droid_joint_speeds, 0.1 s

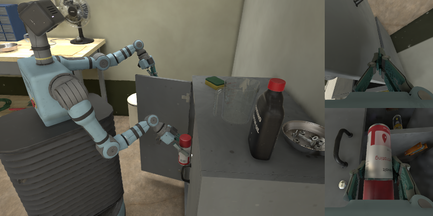R joints 13 3 92 -35 -71 50, 488 -363 623, 50 -58 -64, 75 66 -1, 60. L joints 77 -6 33 26 -93 -70, 611 45 835, 21 -49 -85, 97 19 13, 0. Torso joints 146. Camera -144 -958 1368, 54 67 -51, 78 -63 0

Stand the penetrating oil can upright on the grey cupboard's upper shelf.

[0.61, 0.25, -1.27, 0.14, 0.65, 0.23, 0.57, 0.00, 0.00, 0.01, 0.00, 0.00, 0.00, 1.00, 0.000]
